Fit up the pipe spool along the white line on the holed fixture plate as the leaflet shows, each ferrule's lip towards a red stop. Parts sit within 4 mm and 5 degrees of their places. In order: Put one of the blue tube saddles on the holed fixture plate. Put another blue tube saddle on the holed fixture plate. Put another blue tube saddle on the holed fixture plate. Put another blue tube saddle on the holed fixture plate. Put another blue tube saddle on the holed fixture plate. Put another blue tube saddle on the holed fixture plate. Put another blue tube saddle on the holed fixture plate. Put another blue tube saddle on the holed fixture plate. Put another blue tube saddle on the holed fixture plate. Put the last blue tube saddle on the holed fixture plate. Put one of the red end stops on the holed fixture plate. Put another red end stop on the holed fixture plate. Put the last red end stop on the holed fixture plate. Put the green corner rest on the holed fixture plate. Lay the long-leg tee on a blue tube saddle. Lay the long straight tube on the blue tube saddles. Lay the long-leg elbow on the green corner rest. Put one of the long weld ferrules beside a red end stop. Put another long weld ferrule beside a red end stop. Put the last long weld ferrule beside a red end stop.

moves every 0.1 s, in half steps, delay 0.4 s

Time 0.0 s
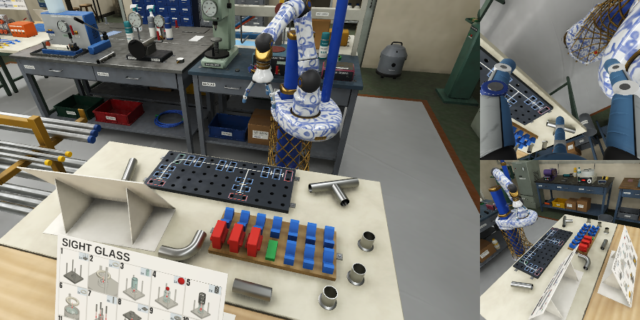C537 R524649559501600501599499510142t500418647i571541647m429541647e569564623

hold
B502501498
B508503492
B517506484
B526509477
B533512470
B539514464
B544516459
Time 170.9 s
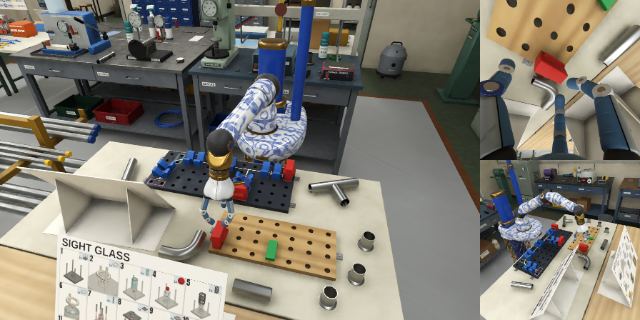C537 R480675399495598479480478405066t500418646i518511646m482510646e520606485

hold
R498506499499500497500
R496512498498500495500
R495522497
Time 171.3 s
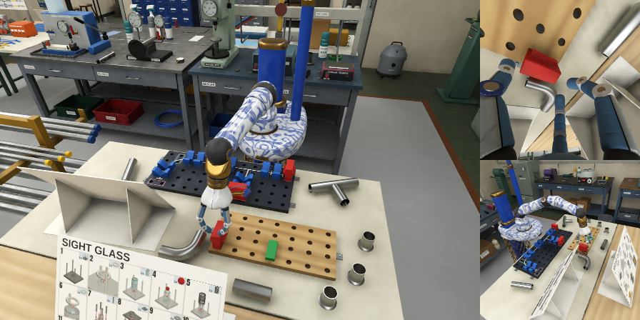C537 R479677396493597477475476406066t500418646i518511646m482510646e518609483

R497530496499498497500
R500534496
R499534497500500500500
R498528499
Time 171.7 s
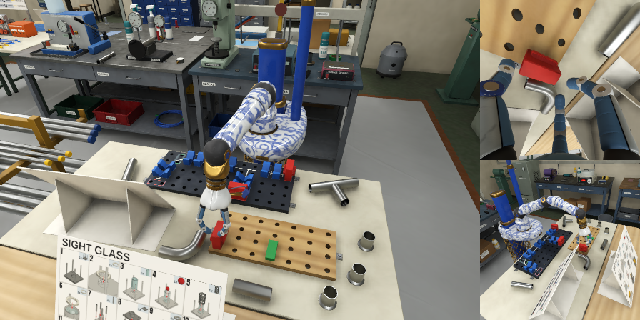C537 R478680396496597476474476406066t500418646i518511646m482510646e517611483

R499518497
R500508500
R500502500t500497499
Rt500496500
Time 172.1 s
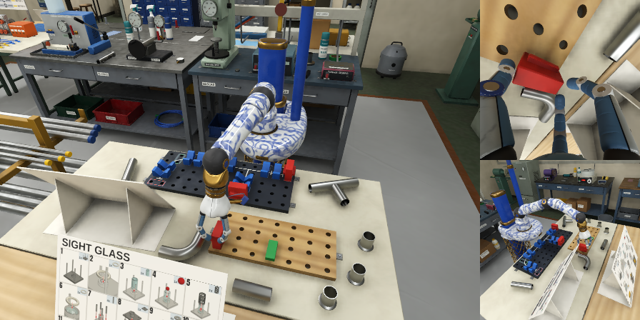C537 R478687395496597476475476406066t500418646i518511646m482510646e516614482

Rt500499500
Rt500510502i492495500m508496501
Rt500509501i492495501
Rt500509500i492495500m508496500
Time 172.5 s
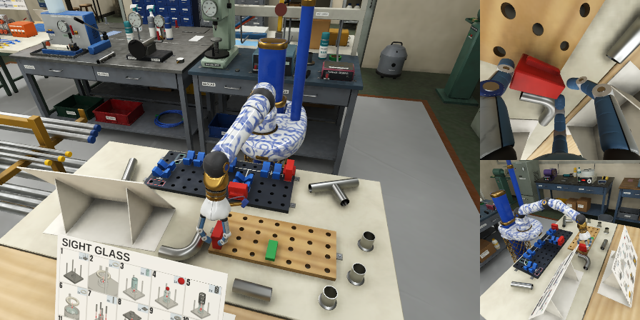C537 R478688395496597476475476406068t500415645i518511646m482510646e516614482

Rt500508499i492495499m507495499
Rt500510499i490493497m509493497
Rt500514499i489491495m511491495
Rt500516502i489489493m511489494
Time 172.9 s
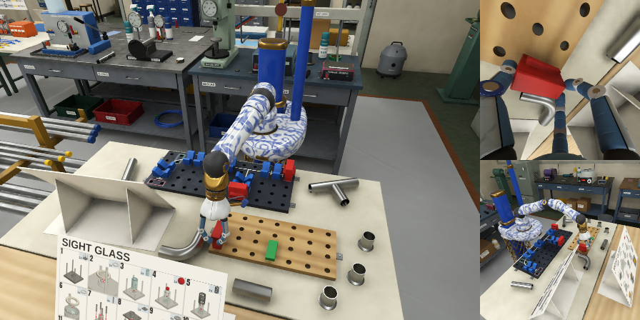C537 R478688395496597476475476406055t500421646i512508648m488508648e516614482

Rt500518506i492488493m509488493
Rt500512507i496488494m506488493
hold
hold
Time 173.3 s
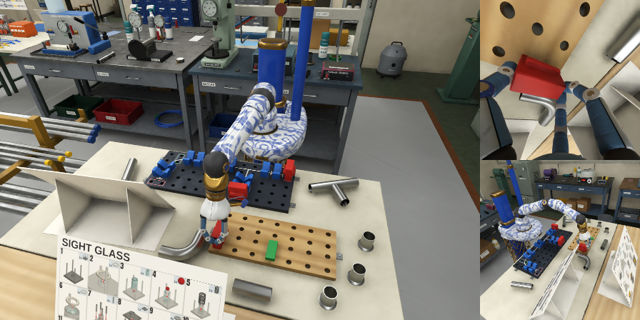C537 R478688395496597476475476406048t500423643i507506648m493506648e516614482

hold
hold
R500488500
R500476500
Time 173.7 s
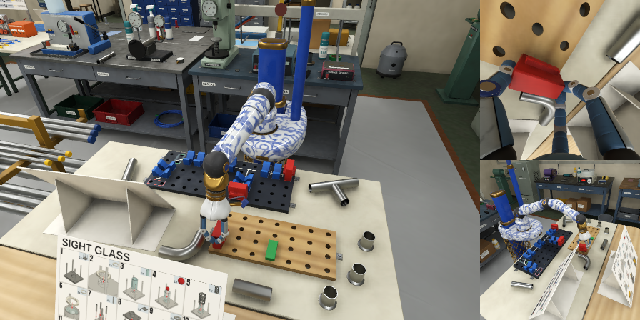C537 R478688395496597476475476406048t500421645i508504647m493505646e516614482

R499460502
R499452502
R501466503
hold
R500498500
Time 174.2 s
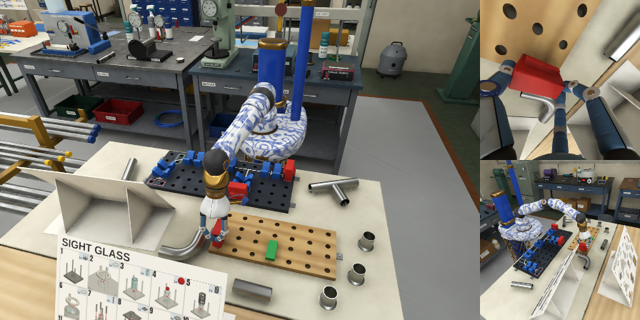C537 R478684395496597476475476406048t500421645i508505647m493505646e516613482

R500498500
hold
hold
hold
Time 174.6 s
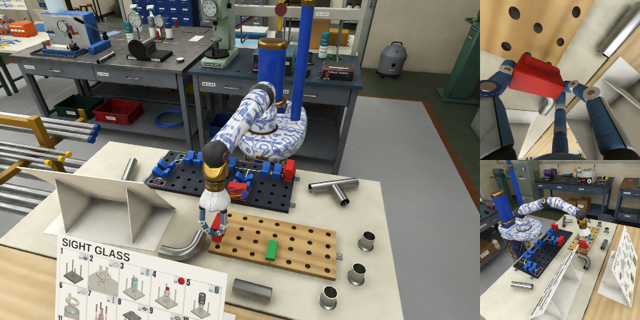C537 R478680395496597476475476406048t500421645i508505647m493505646e516611483

R485486520502490501500
R470474541504480500500e497470514
R453472561506472501500e491458522
R447480572506466501500
R444486574506464501500
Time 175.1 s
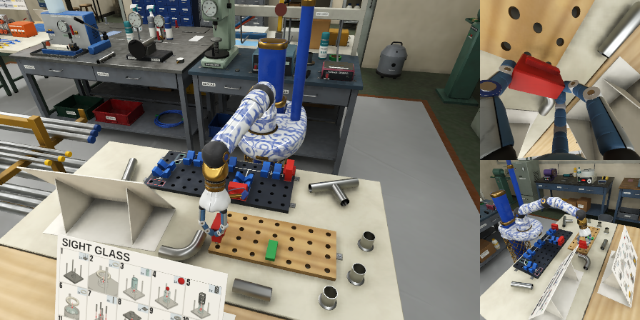C537 R477679396497597476477476406048t500421645i508505647m493505646e516610484

R447490572508462502500
R450492567508462502500
R451494565506462501500
R451494565504462500500
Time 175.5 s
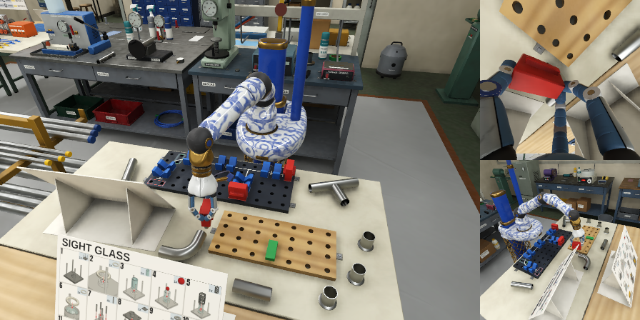C537 R467675410501598479500479402048t500421645i508505647m493505646e512600489

R452496563504462500500
R452498563504462500500
R455498562504462500500
R455498562503462499500
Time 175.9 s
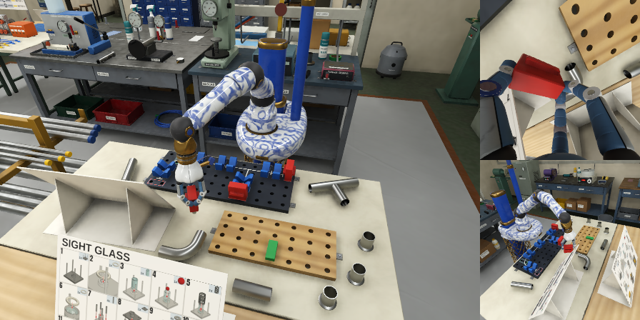C537 R457674424506598483528482406048t500421645i508505647m493505646e506594495

R455498562503462499500e470494518
R455500562503462499500e469498516
R455502562503462499500e466500518
R451504565501462498500e462500521
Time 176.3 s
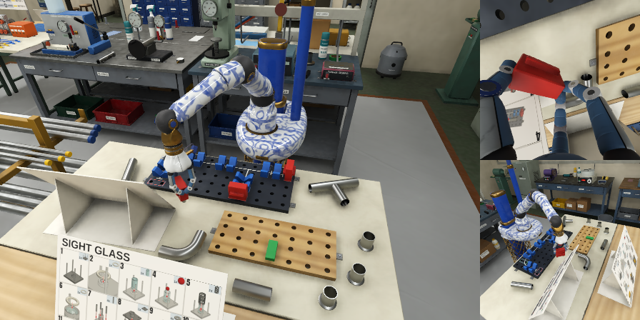C537 R447673437511599487553483417048t500421645i508505647m493505646e498591500

R452504567501462498500e462500521
R452506567502462496500e460504520
R449508568500462496500e458510521
R445514573499462497500
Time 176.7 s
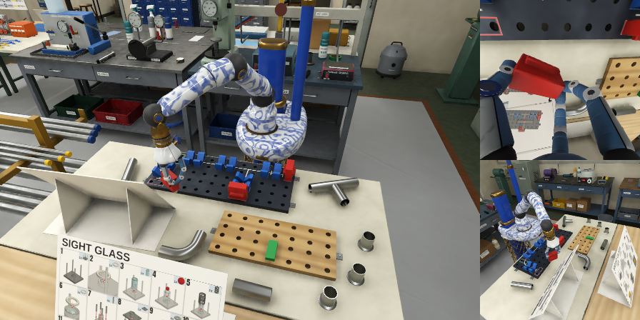C537 R437674451515598491574482435048t500421645i508505647m493505646e491591504

R445520573499464497500
R456530559499472497500
R471536539499482497500
R486524518500490500500
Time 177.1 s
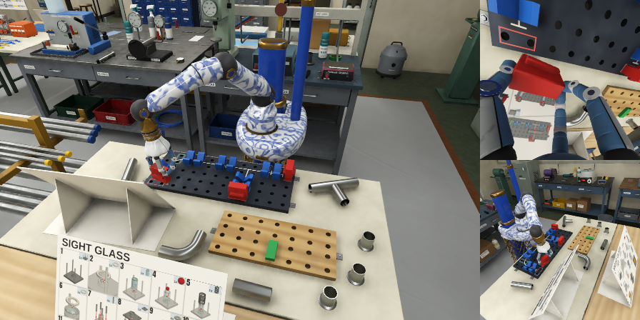C537 R427676466520598495589479458048t500421645i508505647m493505646e482592509

hold
hold
hold
R501502498500500500500
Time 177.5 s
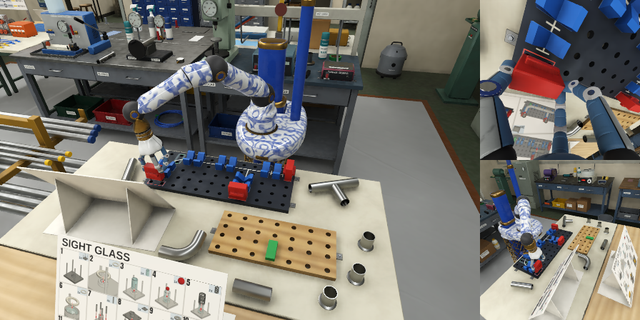C537 R420683475523597497593477473048t500421645i508505647m493505646e475596511

R499504497498500499500
R499508497
R500512500
R500514500
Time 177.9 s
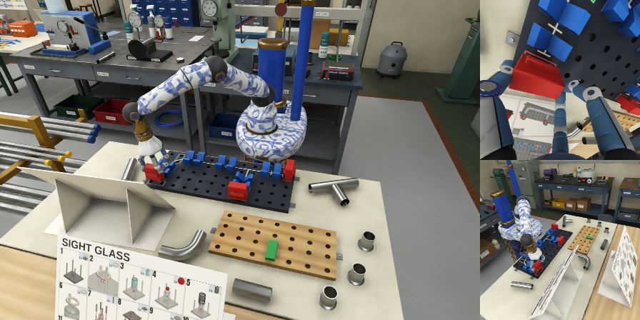C537 R420683475523597497594477473048t500421645i508505647m493505646e475596511

R500514500
R500514500
R500512500
hold
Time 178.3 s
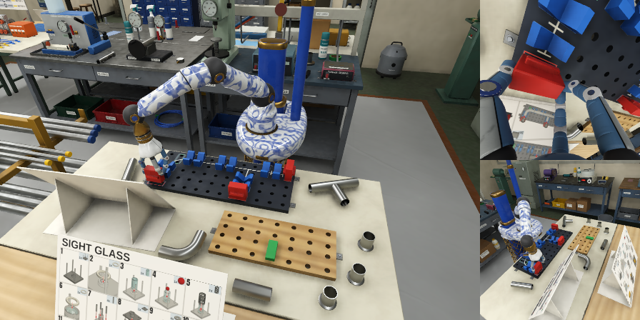C537 R420686475523597496593477473048t500421645i508505647m493505646e474597511

R500500500500500500500
hold
hold
Rt500499502i508504500m492504500
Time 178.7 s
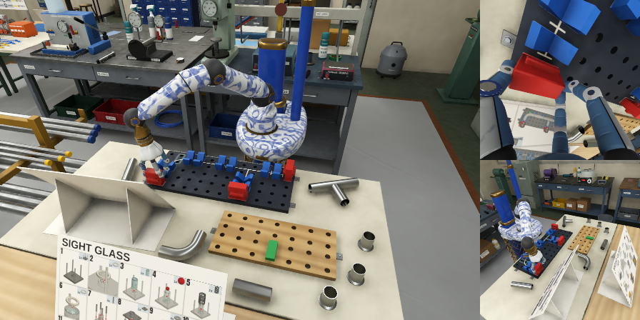C537 R420688475523597496593477473048t500421645i508505647m493505646e474598510

Rt500503503
Rt500504503i508504499m492504499
Rt500500501i508504499m491503499
Rt500495499i508503498m491503498
Rt500490496i506503500m491503500
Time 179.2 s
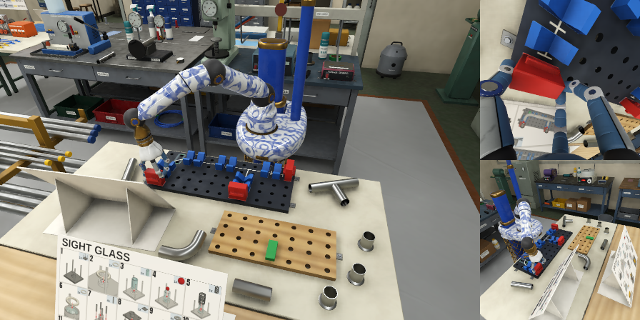C537 R420688475523597496593477473056t500419646i512508646m489508646e474598510

R503502499t500487493i501500501m498501501
Rt500492495i498499502m502500502
Rt500504501
Rt500510505m503499501
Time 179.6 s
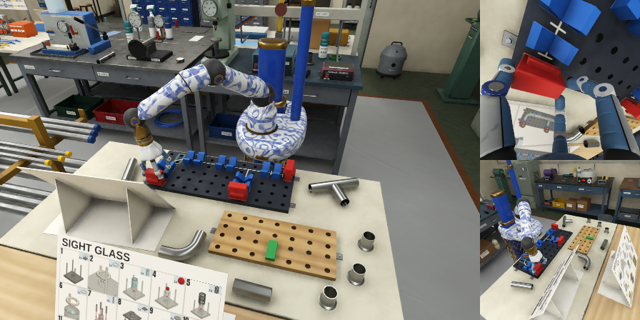C537 R420688475523597496593477473073t500414645i520511645m479511644e474598510

Rt500510504
Rt500506502
R500494500
R500472500t500499500
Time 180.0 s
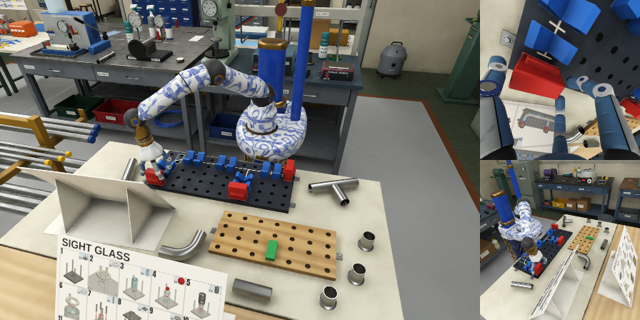C537 R420688474523597496593477473072t500412644i519510647m481511647e474598510

R505446498t500497500
R523436487498494499500t500497500
R541442472497486501500t500501500
R564462454495478504500t500503501e551466488
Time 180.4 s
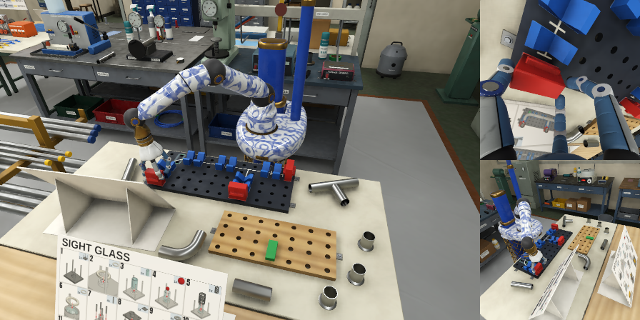C537 R420686474523597496593476473068t500417645i519510647m482511647e474597511

R582482441495472506500t500503501
R591494437495468506500
R590498438495466506500t500501500
R589500440495464506500
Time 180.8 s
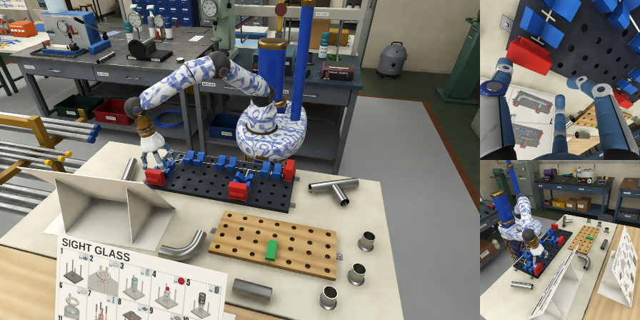C537 R428675469522597496596477482068t500416646i519510647m482511647e481590511

R587500439495462506500
R584502442495462506500
R581502443495464506500
R581504443495464506500e540500483
